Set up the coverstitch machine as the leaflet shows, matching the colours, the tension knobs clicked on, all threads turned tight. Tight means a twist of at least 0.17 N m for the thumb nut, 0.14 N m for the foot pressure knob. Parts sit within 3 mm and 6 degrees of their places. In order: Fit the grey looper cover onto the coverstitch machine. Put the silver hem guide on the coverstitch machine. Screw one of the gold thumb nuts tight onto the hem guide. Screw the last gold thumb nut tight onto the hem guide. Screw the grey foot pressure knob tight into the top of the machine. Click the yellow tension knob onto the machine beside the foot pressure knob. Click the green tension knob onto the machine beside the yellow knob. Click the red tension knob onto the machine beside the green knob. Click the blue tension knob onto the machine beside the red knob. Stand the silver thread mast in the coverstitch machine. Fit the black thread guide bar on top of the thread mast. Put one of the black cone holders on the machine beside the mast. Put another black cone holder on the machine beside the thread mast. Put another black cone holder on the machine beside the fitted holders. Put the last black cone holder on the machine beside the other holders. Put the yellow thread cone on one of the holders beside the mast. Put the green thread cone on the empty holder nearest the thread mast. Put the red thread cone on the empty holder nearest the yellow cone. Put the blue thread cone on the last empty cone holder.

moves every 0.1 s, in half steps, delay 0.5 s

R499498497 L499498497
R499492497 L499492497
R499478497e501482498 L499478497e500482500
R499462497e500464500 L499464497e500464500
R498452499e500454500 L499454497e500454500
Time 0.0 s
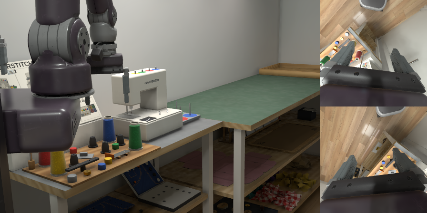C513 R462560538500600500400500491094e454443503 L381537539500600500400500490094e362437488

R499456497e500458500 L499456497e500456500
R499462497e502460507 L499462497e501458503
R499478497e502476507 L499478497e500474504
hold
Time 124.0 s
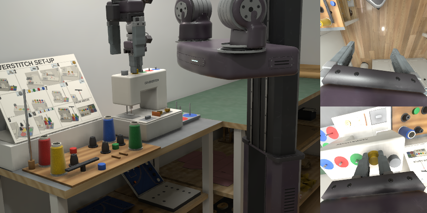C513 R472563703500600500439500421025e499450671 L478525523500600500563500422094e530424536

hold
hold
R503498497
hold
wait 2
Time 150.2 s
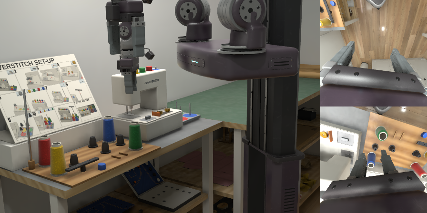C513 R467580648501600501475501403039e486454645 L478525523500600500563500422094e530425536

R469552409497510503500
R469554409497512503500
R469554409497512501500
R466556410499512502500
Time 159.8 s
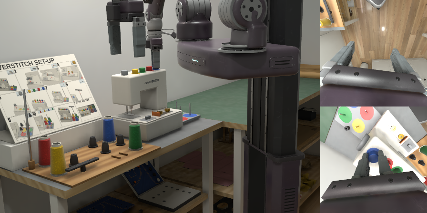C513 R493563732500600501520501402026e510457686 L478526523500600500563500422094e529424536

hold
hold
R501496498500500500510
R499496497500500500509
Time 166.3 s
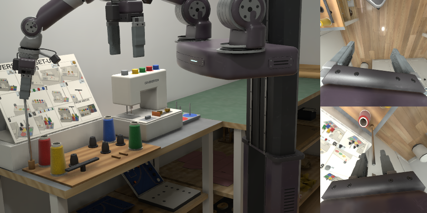C513 R386566598481598496520500402035e457479615 L478526523500600500563500422094e530424536

hold
hold
hold
hold
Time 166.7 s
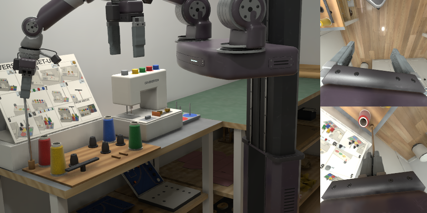C513 R386566598481598496520500402007e458479616 L478526523500600500563500422094e530424536

R504498501
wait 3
R504474500
R504452500
R504446500
R510452497
R524458492
R540464490501502498500
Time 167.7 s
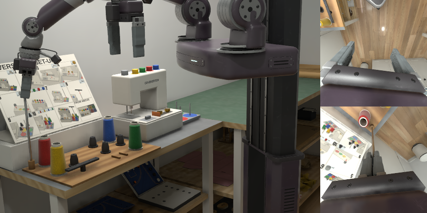C513 R386566598481598496520500402007e458477616 L478526523500600500563500422094e530424536

R561466491501506498500
R577470500500508500500
R585474524500510500500
R586480550499512497500
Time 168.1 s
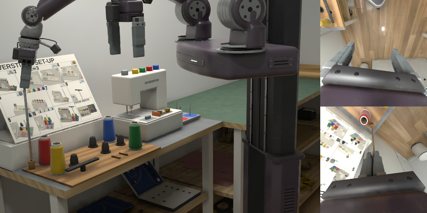C513 R387556597480598496520500402007e461470616 L478526523500600500563500422094e530424536

R582484570499512497500
R579488580501512498500
R577488585501514498500
R574488586501514498500
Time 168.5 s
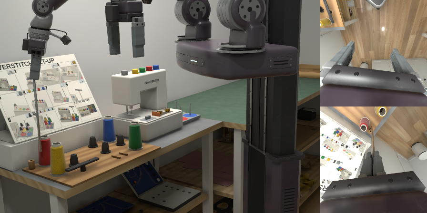C513 R400549596480598497516500401007e471456616 L478526523500600500563500422094e530424536

R574488586501514498500
R573490588501514496500
R573490588502512494500
R575490589501512492500
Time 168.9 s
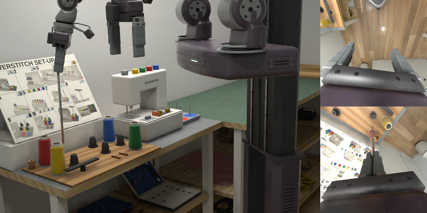C513 R417546611480598498507499400007e483445625 L478526523500600500563500422094e530424536

R574490586502514490500
R574490586502514488500
R574488586500514489500e527476530 Le499500502
R575488589500514489500e525474531
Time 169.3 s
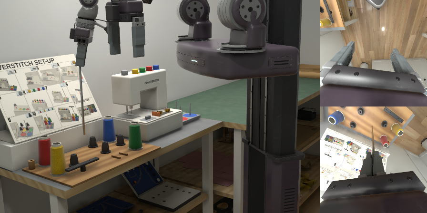C513 R432544629481598499498499400007e494439633 L478526523500600500563500422094e530424536

R575490589501514492500e523478530 Le498498499
R574490586502512494500e523480528 Le500502500
R574490586502512494500
R573490588501514496500
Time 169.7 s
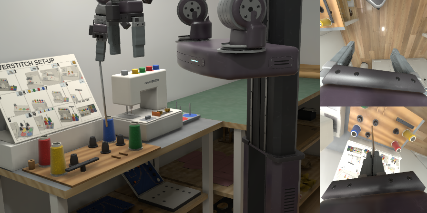C513 R447542647487599501489499401007e503434639 L478526523500600500563500422094e529424536

R573490588501514498500
R571490587503514499500
R571490587502514501500
R573490588503514503500
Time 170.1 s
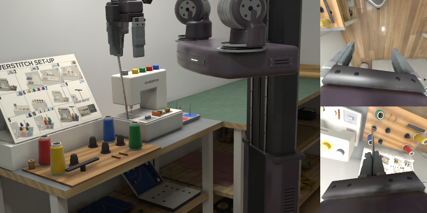C513 R462540665491600501479499402007e508430645 L478526523500600500563500422094e529424536

R573492588505514504500
R571494589505514504500
R569498589504512506500
R570500591506512507500
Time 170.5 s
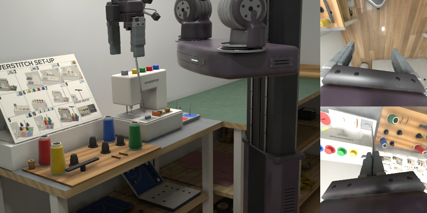C513 R477539683492600502470499405007e514429650 L478526523500600500563500422094e529424536

R569502593506514507500
R567502594506514507500
R560504596506514502500
R549506600503514499500
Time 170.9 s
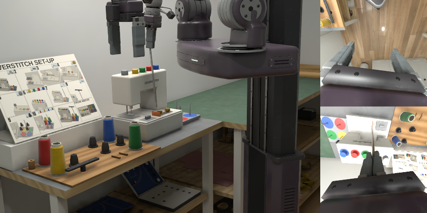C513 R491537702488599504461499408007e519431657 L478525523500600500563500422094e529424536

R527508607503514499500
R506510612503514499500
R489514612503514499500
R479520605502512501500
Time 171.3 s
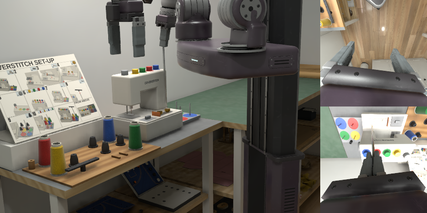C513 R505538721483598508453499412007e524435668 L478525523500600500563500422094e529424536

R473530588504510501500
R469540569504510501500
R471538547
R478532528
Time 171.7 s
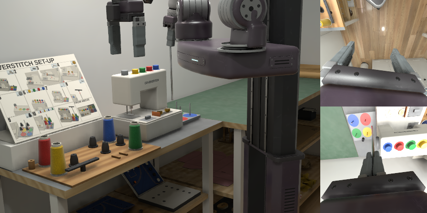C513 R509541746485598509444499417007e524444684 L478525524500600500563500422094e529424536

R489516513
R497504503
hold
hold
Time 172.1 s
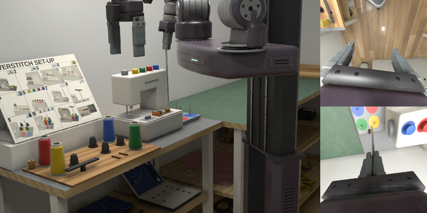C513 R503548762485598511439499421007e520457696 L478525524500600500563500422094e529424536

hold
hold
R499498497
hold
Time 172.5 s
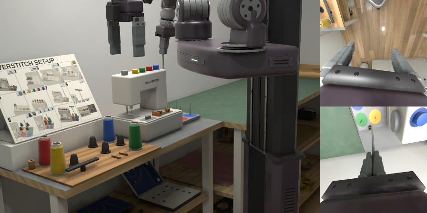C513 R501551763485598512439500421007e519459698 L478525524500600500563500422094e529424536

hold
hold
R501500513
R500504528
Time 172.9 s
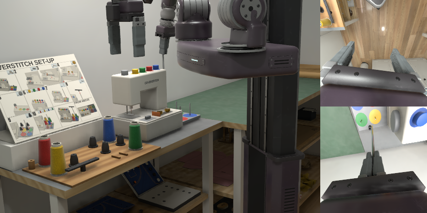C513 R501551764485598512439500421007e519459698 L478525524500600500563500422094e529424536

R501510526
R501516515
hold
R501500498
hold
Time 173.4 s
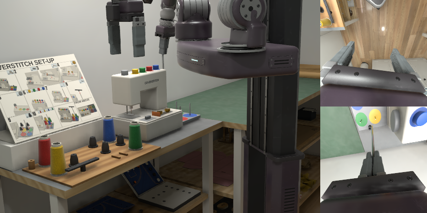C513 R501551765485598511439500421007e519462700 L478525523500600500563500422094e529424536

hold
hold
R500500500
R499502497
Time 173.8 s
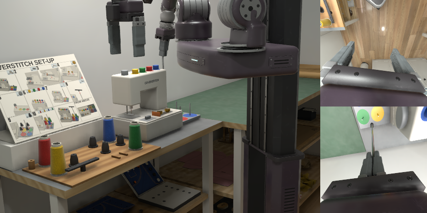C513 R501554769485598511439500421007e519464701 L478525524500600500563500422094e529424536

R499504497
R501508496
R501510496
R501510498
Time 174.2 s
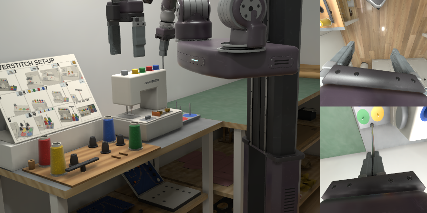C513 R501554769485598512439500421007e519465701 L478525524500600500563500422094e529424536

R501508498
R501508498
R501508496
R501508498
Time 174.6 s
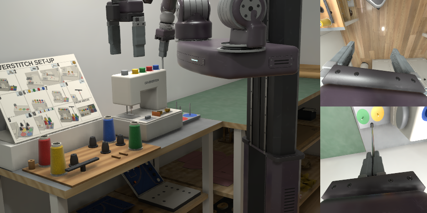C513 R500555769485598512439500421007e519466702 L478525524500600500563500422094e529424536

R501510498
R501510498
R501510496
R501508498
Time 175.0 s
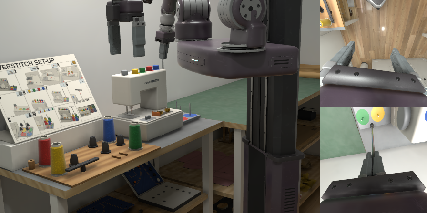C513 R500558769485598512439500421007e519467702 L478525524500600500563500422094e529424536

R501508498
R501508498
R501510496
R501510496
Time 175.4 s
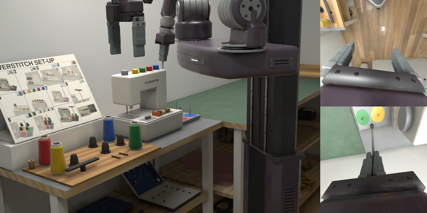C513 R500560769485598512439500421007e519469703 L478525524500600500563500422094e529424536

hold
R501506498
hold
hold
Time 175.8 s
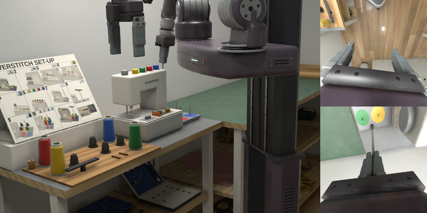C513 R500563769485598512439500421007e519470704 L478525524500600500563500422094e529424536

R501500498
hold
hold
hold
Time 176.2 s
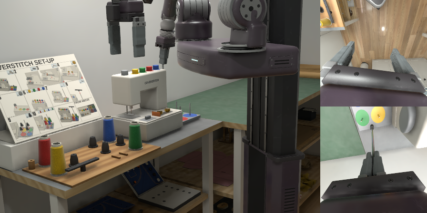C513 R501563769485598512439500421007e519471704 L478526523500600500563500422094e529424536

hold
hold
R501500498500500500521
hold
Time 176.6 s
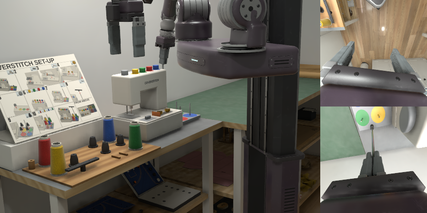C513 R500563769485598511439500421007e519470704 L478525524500600500563500422094e529424536

R501498498
hold
hold
hold
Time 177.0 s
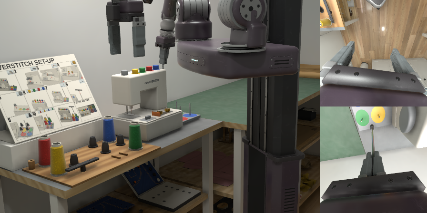C513 R501563769485598512439500421022e519470704 L478525523500600500563500422094e529424536

hold
hold
hold
hold
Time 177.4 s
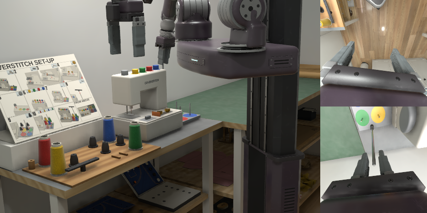C513 R501563769485598512439500421028e519470704 L478525524500600500563500422094e529424536

R501474498
R500450496
R499444491
R496454483500502500500
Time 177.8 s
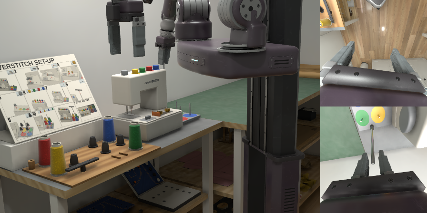C513 R501563769485598511439500421028e519470704 L478525524500600500563500422094e529424536

R490462466500504500500
R484472447500508500503
R476484424500514500500
R468492406500520500500
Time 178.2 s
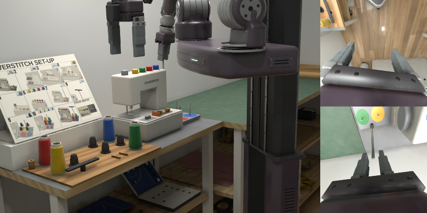C513 R500556768485598512439500421028e519465701 L478525524500600500563500422094e529424536

R467500397500524500500
R466504395499524502500
R464508394499526502500
R465508396498526499500
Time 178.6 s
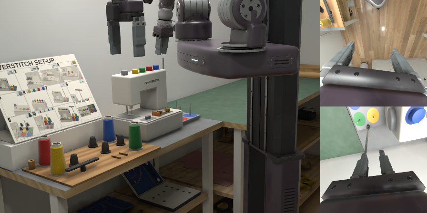C513 R497550758486598513434500425031e517455694 L478525524500600500563500422094e529424536

R467508397496524499500
R466510395494524498500
R466510393491526496500
R466510395489526496500
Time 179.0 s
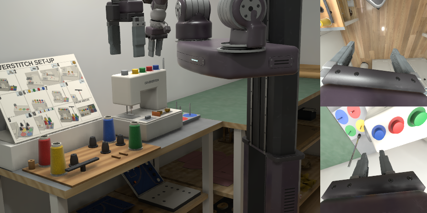C513 R489551736488598517421501438031e513445681 L478525523500600500563500422094e529424536

R466512393486524497500
R466514395488524498500
R464518394488526498500
R463522396488526498500
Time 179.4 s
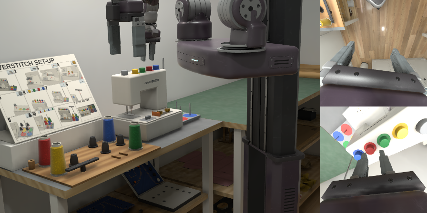C513 R481554712494599515410501456031e507441670 L478525523500600500563500422094e529424536

R463530400490524498500
R463536402491524501500
R463542402493526502500
R463546407493526502500
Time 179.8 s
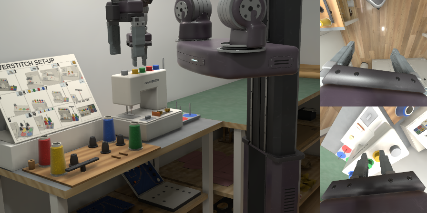C513 R474557693498600509404501471031e501440662 L478525523500600500563500422094e529424536

R463548407493526502500
R464550409496524500500
R464550409497524501500
R464550409499526502500
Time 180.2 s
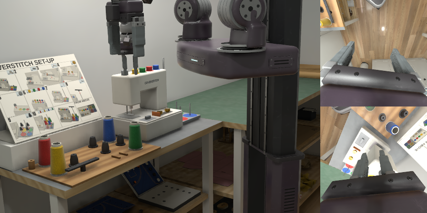C513 R466564673500600504401500489031e492444655 L478526523500600500563500422094e530424536

R464552409499526502500
R464552409499526502500
R464552409502526501500
R464552411504524500500
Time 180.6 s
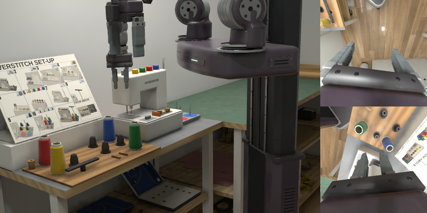C513 R458574654501600502400501507031e481452647 L478526523500600500563500422094e530424536

R465552412507524498500
R465552412507526498500
R465552414509526499500
R465554414510526497500
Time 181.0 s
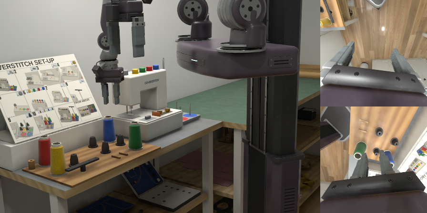C513 R450586635502600503403501526031e472462633 L478526523500600500563500422094e530424536

R466554416512524496500
R469554419514524492500
R471558425512522492500
R475560432508518495500
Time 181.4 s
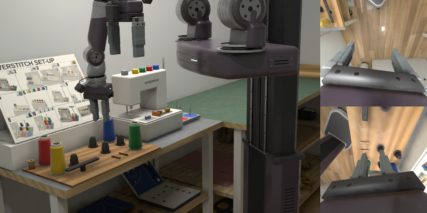C513 R443597616505599509410501543031e466475618 L478526523500600500563500422094e530424536

R481552454505510498500
R490542475
R497522490499502502500
hold
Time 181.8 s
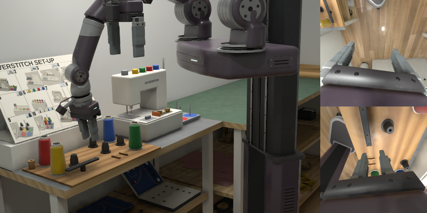C513 R436608599513598518419501558031e463494604 L478526523500600500563500422094e530424536

R500500500
hold
R502502501
R504512501
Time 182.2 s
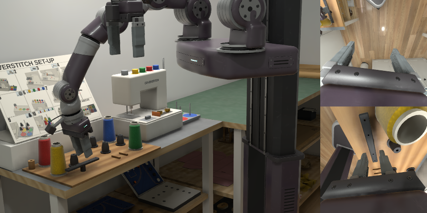C513 R433617592515597520422500562031e462506600 L478526523500600500563500422094e530424536

R506522502
R506530502
R506532502
R502524501
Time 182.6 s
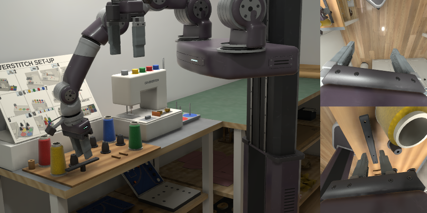C513 R433617592515597519422500562031e462507600 L478526523500600500563500422094e530424536

R502512501
R502504501497498501500
hold
R502498501500500500500
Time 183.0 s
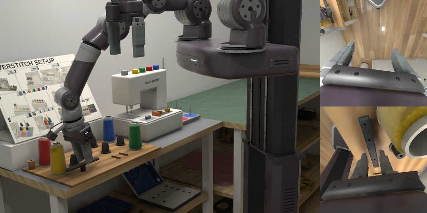C513 R434624593515597519422500562031e463513600 L478526523500600500563500422094e530424536

R502498501500500500469
hold
hold
hold
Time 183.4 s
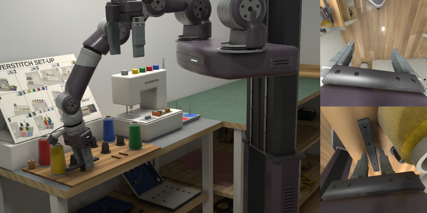C513 R434625592515597518421500562031e463514601 L478526523500600500563500422094e530424536

hold
hold
hold
hold
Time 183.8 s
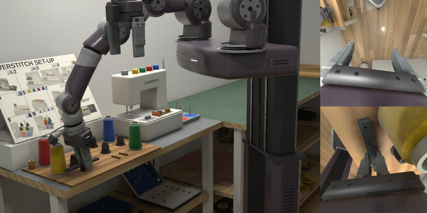C513 R434625592515597518421500562017e463514601 L478526523500600500563500422094e530424536

hold
R503498503
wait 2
R504478501
R503458503
R508450507
R516454515
R526450533497500503500
R535444554490500509500
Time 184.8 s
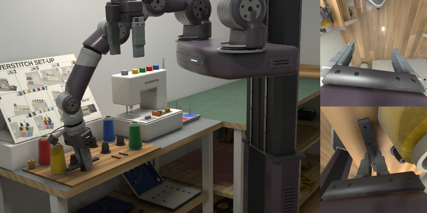C513 R434624593515597518421500562017e463512601 L477526523500600500563500422094e530424536

R542442570482502512500
R545444579480502514500
R544446586483500511500
R545448588487500506500
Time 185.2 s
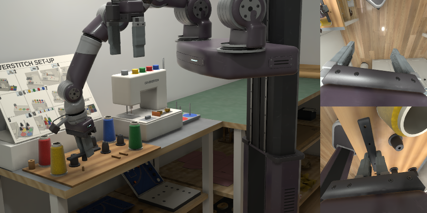C513 R437612597512598516421500561017e463499602 L478526523500600500563500422094e530424536

R545450588494500504500
R545452588498500506500
R547450591
R547452591
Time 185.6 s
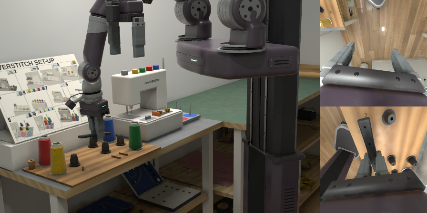C513 R445602612503600504421500562017e466480616 L478526523500600500563500422094e530424536

R545452590
R545452590
R545450590
R547450591
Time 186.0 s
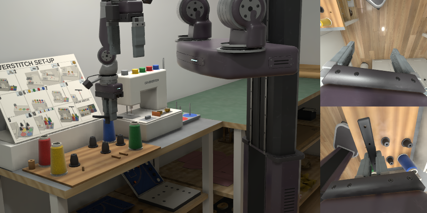C513 R455592631499600500421499562017e472467632 L478526523500600500563500422094e530424536

R548450593
R546450593
R546450593
R546452593
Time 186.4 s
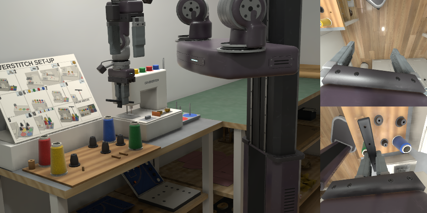C513 R464582650499600500421499562017e480457646 L478526523500600500563500422094e529424536

R548452593503500497500
R547452595506500496500
R546454597509500493500
R546456599512500490500
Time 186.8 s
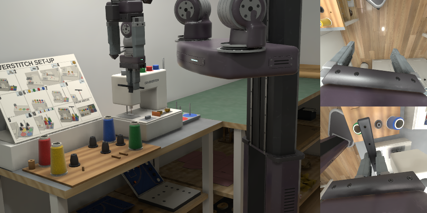C513 R474572669499600500421499562017e492448658 L478526523500600500563500422094e529424536

R544460603513500488500
R542462608516500487500
R541466610516500487500
R539468611516502487500
